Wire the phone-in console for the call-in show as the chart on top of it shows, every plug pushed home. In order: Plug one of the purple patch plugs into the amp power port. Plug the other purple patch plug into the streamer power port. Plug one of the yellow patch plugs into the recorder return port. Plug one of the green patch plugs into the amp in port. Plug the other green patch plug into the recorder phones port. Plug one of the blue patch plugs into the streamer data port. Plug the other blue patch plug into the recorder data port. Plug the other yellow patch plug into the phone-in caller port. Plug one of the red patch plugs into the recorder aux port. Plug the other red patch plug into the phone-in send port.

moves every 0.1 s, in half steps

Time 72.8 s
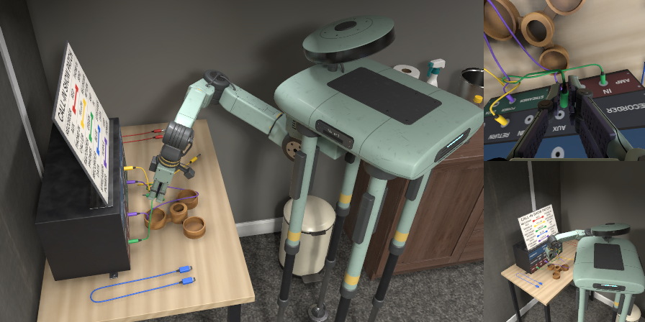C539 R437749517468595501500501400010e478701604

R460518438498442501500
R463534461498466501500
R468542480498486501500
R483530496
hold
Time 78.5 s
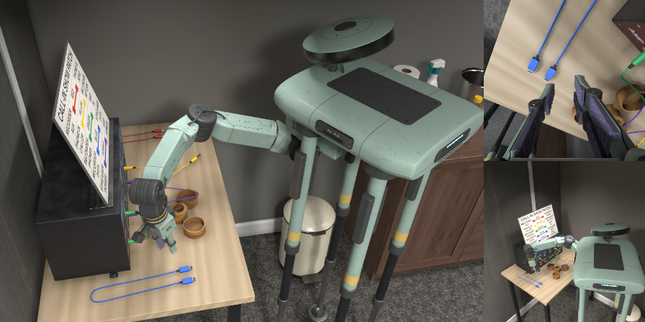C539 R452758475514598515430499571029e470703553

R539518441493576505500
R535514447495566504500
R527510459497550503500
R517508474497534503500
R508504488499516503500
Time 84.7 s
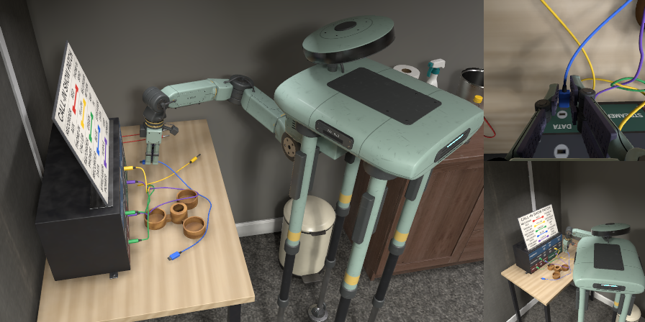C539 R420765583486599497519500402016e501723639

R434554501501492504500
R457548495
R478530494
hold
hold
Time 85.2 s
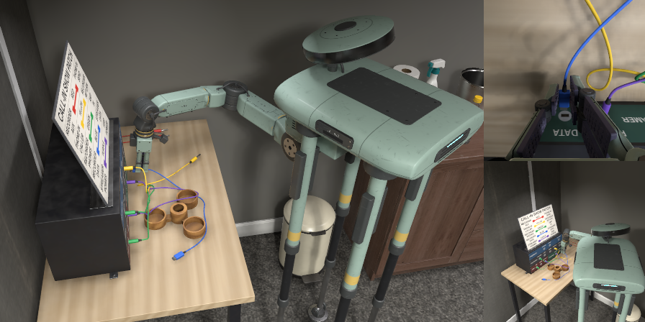C539 R412773583484599497521500402016e496727635

hold
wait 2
R490500496500498500500
R483500494500496500500
R483500494500496500500
R486498497
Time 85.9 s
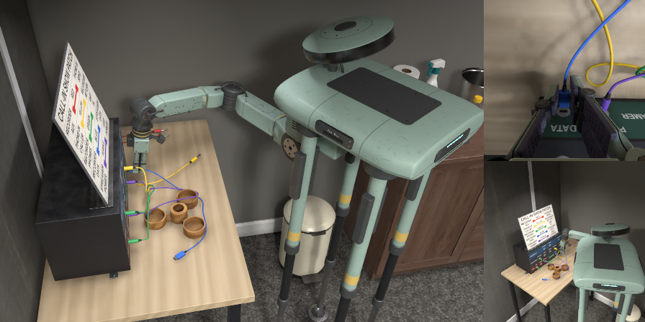C539 R410773582484599496523500403016e494727633

R488498496
R486500497
R484500498
R481500497
R476500494
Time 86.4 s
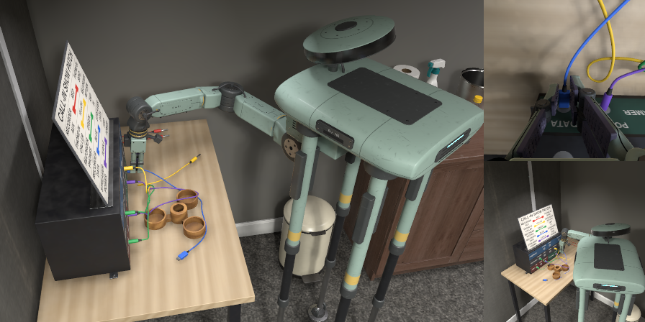C539 R407773582486599497524500403016e492726631

R478500494
hold
hold
R488502498
R495500498
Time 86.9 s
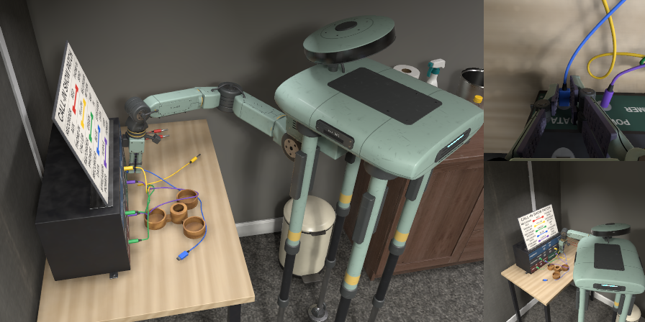C539 R406773582485599497523500403016e491726631

R497500499
R502500499
hold
hold
R501500497500500500513
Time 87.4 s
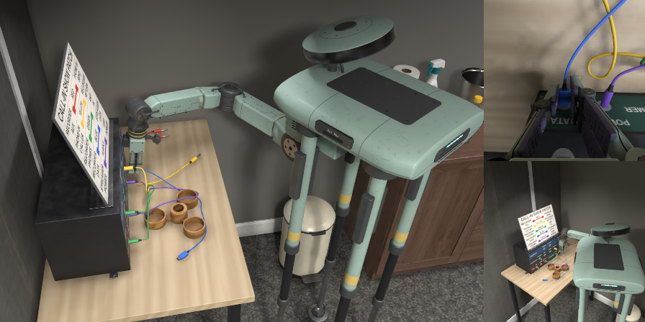C539 R406773582484599497523501403016e492726631

hold
hold
hold
hold
hold
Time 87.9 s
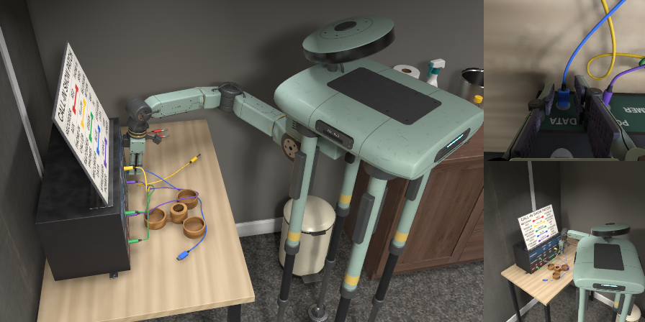C539 R407773581484599497523501403029e492726631

R501498502
R512480504
R528456506e517490515
R542430507e523478519
R548414507e527462519
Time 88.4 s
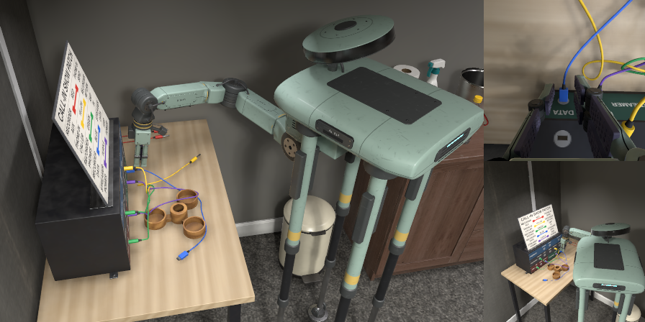C539 R413762583484599497523501403029e495724634

R551418488499496498500
R554432461499494498500
R552456425499490498500
R551478400499488498500
R548494388499486498500
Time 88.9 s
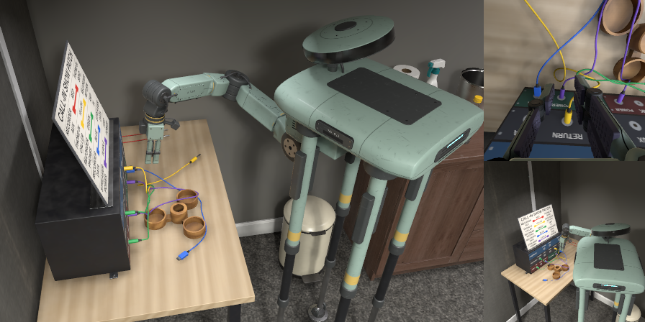C539 R427749566484599495531500405029e496715634

R547498386499486498500
R547500385499486498500
R547500385500486500500
R547504386500484500500
R549508390499482498500
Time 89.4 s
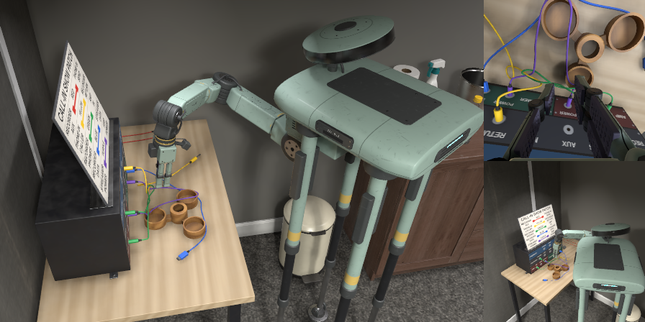C539 R439750536485599494543501410029e485711622

R551516389499478498500e453506437
R553522391499476498500
R554528397499474498500
R556532398498472501500
R554532403498472501500
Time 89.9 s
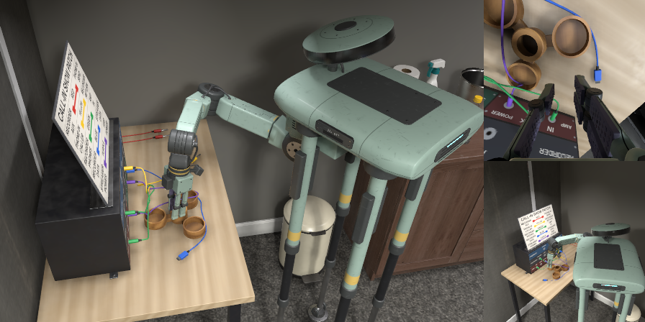C539 R454757508488599491563501422029e474712603

R550530409498474501500
R540524428500480500500
R532520444499484498500
R515510473
R505504491
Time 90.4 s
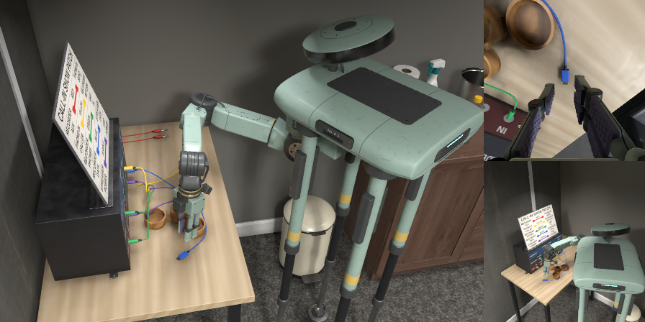C539 R462762493490599489573500432029e469714589

R500500500498500501500
hold
R498504501
R500526500
R502552499
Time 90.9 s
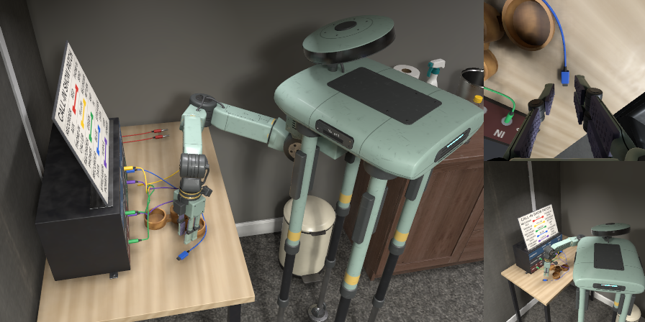C539 R462765493489599489574500432029e468715590

R502572499
R501582502
R501568502
R502546499e498528501
R502522499e499518503
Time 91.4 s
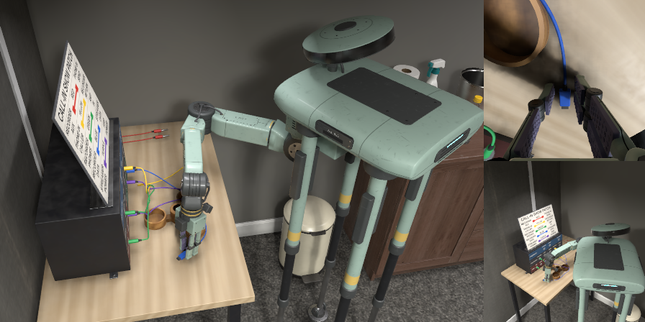C539 R463782493489599488574500432029e468724590

hold
R500506500500498500471
hold
hold
hold
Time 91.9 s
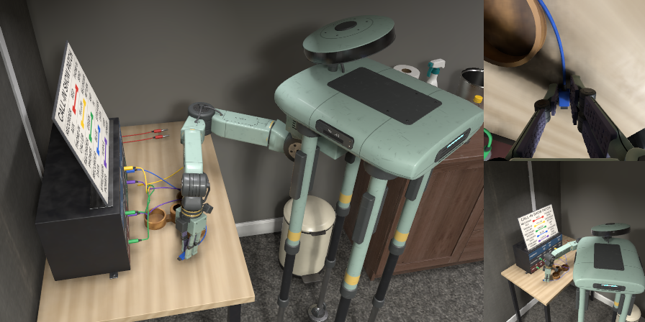C539 R463782493490599488574499433017e468725590

hold
hold
hold
hold
hold
hold
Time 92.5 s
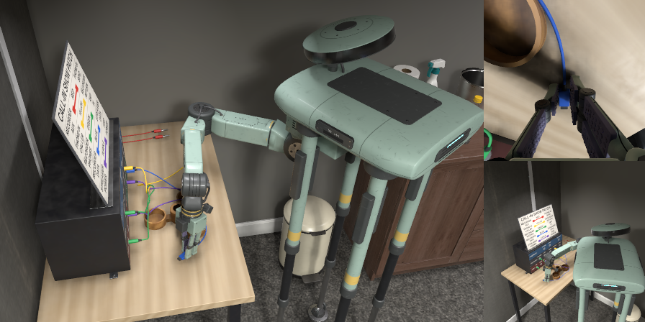C539 R463782493490599488574499433016e468725590

R499482507
R501456514503502501500
R505432535500506500500
R506422558500512500500
R504424580500518500500
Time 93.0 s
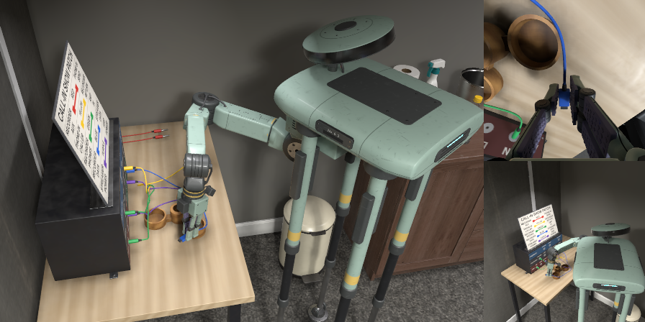C539 R464767502488599488570500428016e470718597

R503430594500520500500
R501438601500520500500
R498444602502522499500e550488581
R490452605502522499500
R481458609502522499500
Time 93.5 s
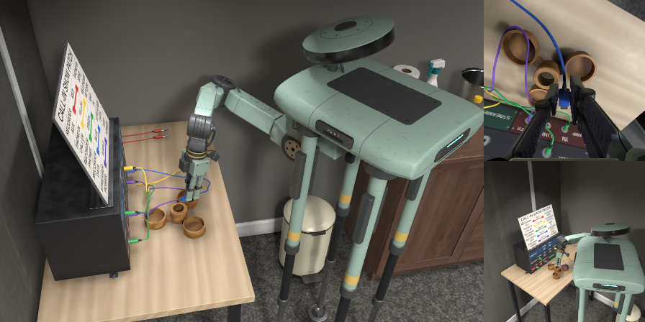C539 R463752529485598490554500416016e483713620

R473468610502522499500
R465478611502520499500e571490571
R456486612502520499500e578478566
R454488611500520500500e572488555
R452492605500518500500
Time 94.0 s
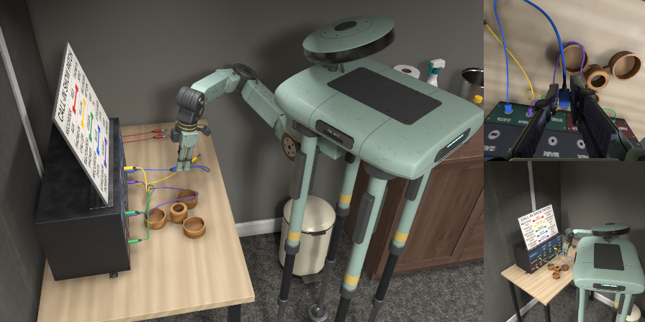C539 R452747558485599493538499408016e502711638

R443492605500518500500
R431494596503518501500
R420496581503516501500
R406498561503514501500
R393502545501512502500
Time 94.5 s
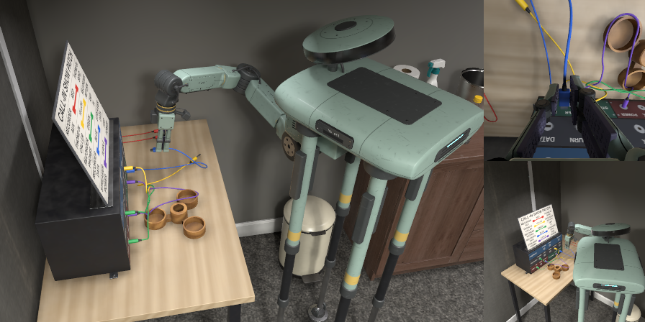C539 R431746580485599495525499403016e506712641

R394514527501508502500
R403526517501506502500
R431538504
R458542497
R481528495501500504500
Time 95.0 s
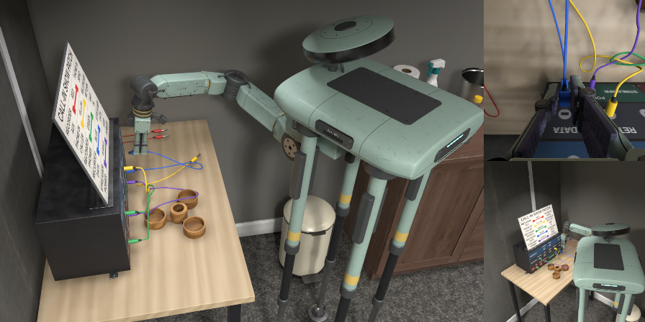C539 R412754583484599496521500402016e496715634

hold
hold
hold
R490500496
R482498492
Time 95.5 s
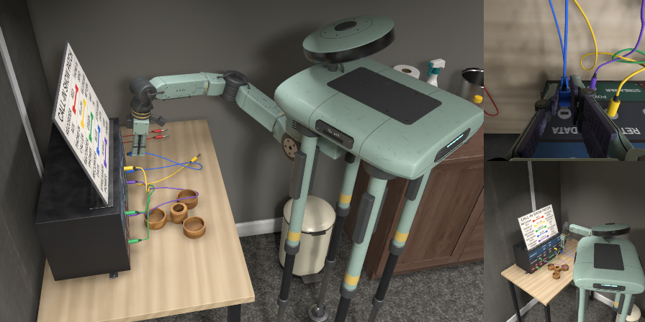C539 R411754583483599497521500402016e495716633

R482498492
R485500495
R488500498
R488500496
R483500496
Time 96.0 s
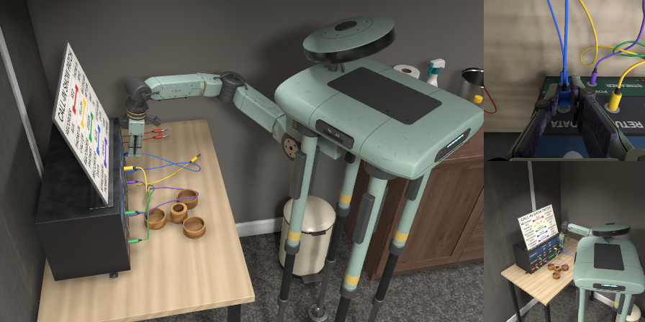C539 R408754582484599497521500402016e492715630

R481500495
R479500496
R479502496
R479502496
R481502497
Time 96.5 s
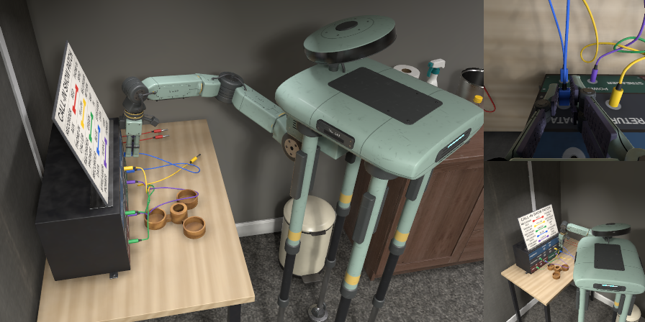C539 R406754581484599497521500402016e490715628

R488502498
R495500498
R499500498
R502500499
hold
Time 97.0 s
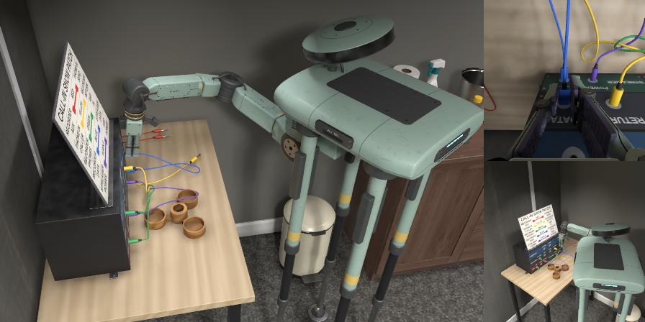C539 R406754581483599497521500402016e491715629

hold
R501500497500500500513
hold
hold
hold
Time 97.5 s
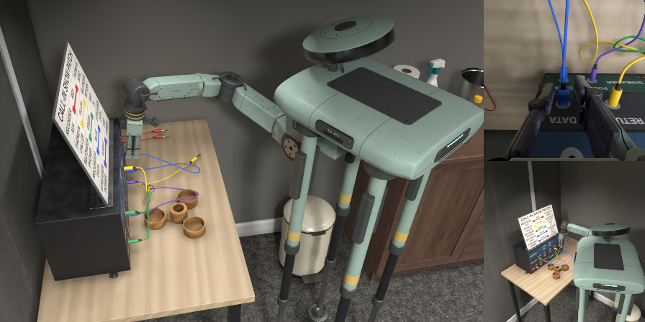C539 R406754581483599497521500402029e491715629

R501498502
R512482504
R526466507500506500500
R540466514500524500500
R549474519500544500497
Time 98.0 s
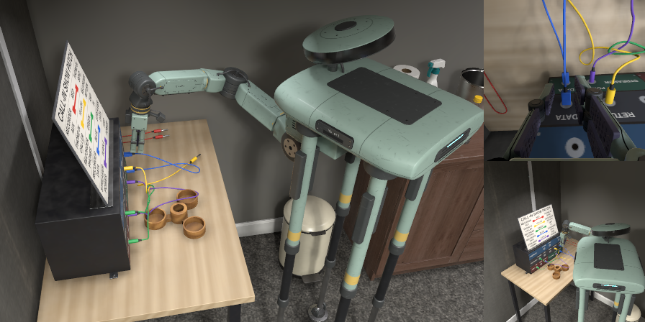C539 R413748583483598499509501400029e495712632

R551488525499562498500
R551498525499572498500e533490523
R552506527499578498500
R550508528499580498500
R549508526499580498500
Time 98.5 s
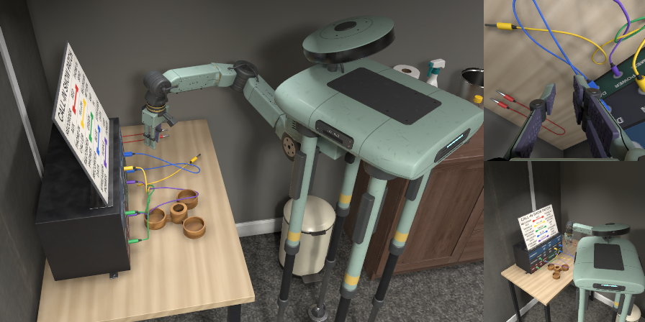C539 R426748590486599509444500417026e504708638

R549510526499578498500
R549514526500578500500
R549518526500578500500
R549522526499580498500
R549526526499580498500
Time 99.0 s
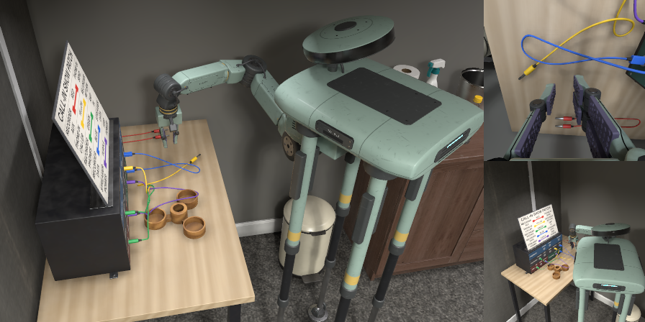C539 R439753597496599516403500476026e512705642

R549528526499578498500
R549526526500576500500e531506518
R548526524500574500500e533506519
R543524522498568501500
R535520518498558501500
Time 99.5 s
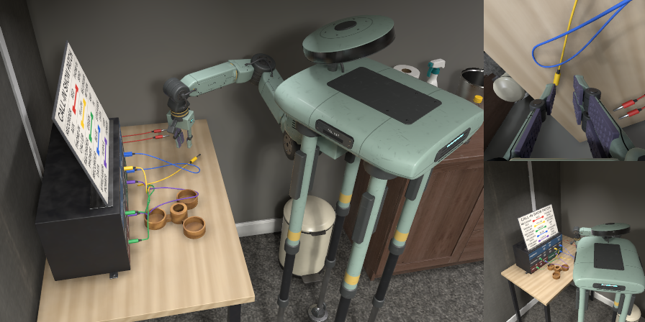C539 R452760604506599514409499542026e521705647

R527516513499544498500
R513508506499522498500
hold
R500500500500500500500
R500500500
R500504500
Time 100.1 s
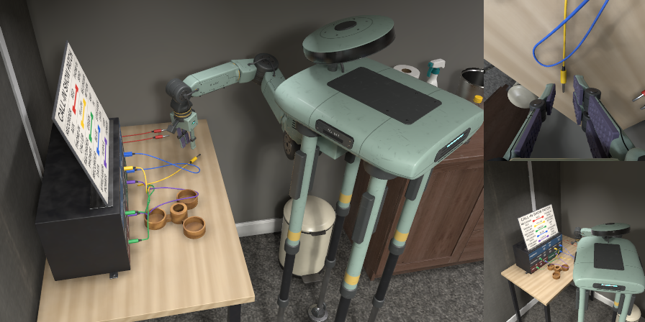C539 R454762605509599513416500554026e524705648

R502526499500500500500
R503552501
R503574503500502500500
R503580503
R503570501
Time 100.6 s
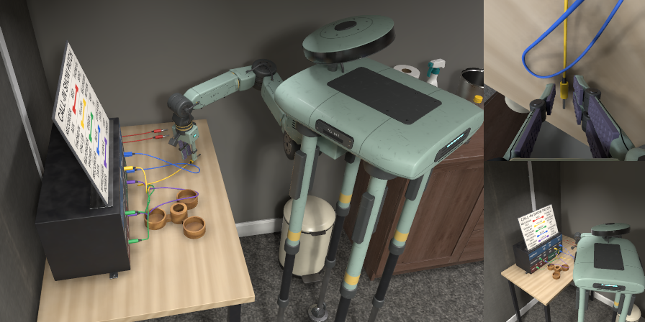C539 R455778605509599513417500555026e523712650

R500546500
R499522498
hold
R500504500500500500474
hold
